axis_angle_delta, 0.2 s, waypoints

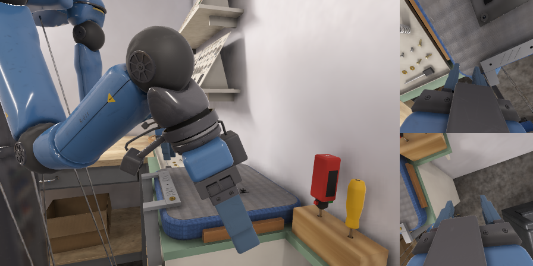R 548 -459 200, 42 4 -91, 10 -99 0, 64. L 394 156 117, 11 -3 -99, -39 -92 -2, 34. Base. Camera 491 -733 368, 3 98 -17, 100 -3 1

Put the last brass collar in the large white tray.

right position: 0.0 0.1 0.0; rotation: -0.05 -0.29 0.96 0.4
left position: 1.3 -10.0 0.1; rotation: -0.95 -0.01 -0.32 0.7
base: 0.0 0.0 0.0
